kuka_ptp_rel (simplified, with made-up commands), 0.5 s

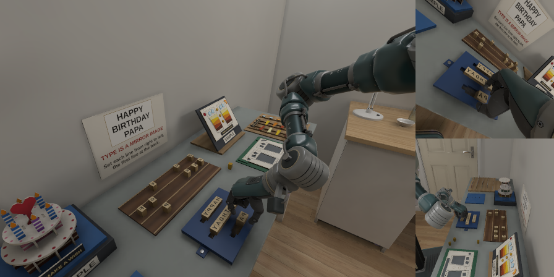R joints 52 49 -102 134 8 -94 112, 353 -114 840, 0 0 -100, 95 -30 0, 22, tips 15 21 124, 15 73 125, 7 43 69, -10 42 60, -22 40 54. Torso joints 750. Base. Camera 344 265 1284, 24 -84 -49, -96 -28 1

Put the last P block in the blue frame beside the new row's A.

PTP_REL {A1 6.31, A2 -0.72, A3 4.10, A4 -2.71, A5 8.90, A6 1.87, A7 -4.03}
GRIP(21.2)
SET_thumb({thumb_x 0.2, thumb_y 1.6, thumb_z 1.0})
SET_middle({middle_x 0.3, middle_y 0.7, middle_z 3.3})
SET_ring({ring_x 0.1, ring_y 0.0, ring_z 2.1})
SET_little({little_x -0.7, little_y 0.3, little_z 0.9})
